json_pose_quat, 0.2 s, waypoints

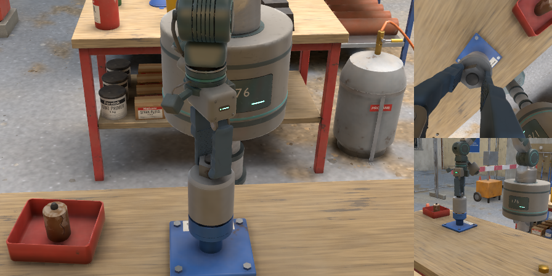R 556 -213 194, 0 0 -100, -98 -20 0, 39. Camera 1311 -431 721, -82 24 -53, 28 96 0
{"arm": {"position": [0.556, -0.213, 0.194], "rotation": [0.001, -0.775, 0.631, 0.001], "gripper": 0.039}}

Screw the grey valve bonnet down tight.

{"arm": {"position": [0.557, -0.203, 0.193], "rotation": [0.001, -0.591, 0.807, 0.002], "gripper": 0.030}}
